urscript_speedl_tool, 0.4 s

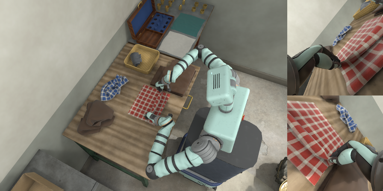R 58 1302 795, 16 99 -6, -93 17 33, 0, tips 12 36 105, 18 41 105, 3 40 106. L -38 1300 577, -31 93 20, 78 37 -51, 0, tips 14 -33 106, 18 -45 106, 4 -39 105. Base. Camera 2148, -4 86 50, 100 5 0

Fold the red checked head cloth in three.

speedl(in_tool([-0.001, 0.008, 0.012, 0.04, 0.00, 0.04]), a=5) # right
rq_move(255) # right
set_thumb([0.000, 0.000, 0.000]) # right
set_index([0.000, 0.000, 0.000]) # right
set_middle([0.000, 0.000, 0.000]) # right
speedl(in_tool([-0.002, -0.002, 0.010, 0.06, 0.00, 0.00]), a=5) # left
rq_move(255) # left
set_thumb([0.000, 0.000, 0.000]) # left
set_index([0.000, 0.000, 0.000]) # left
set_middle([0.000, 0.000, 0.000]) # left
set_base([0.000, 0.000, 0.000])
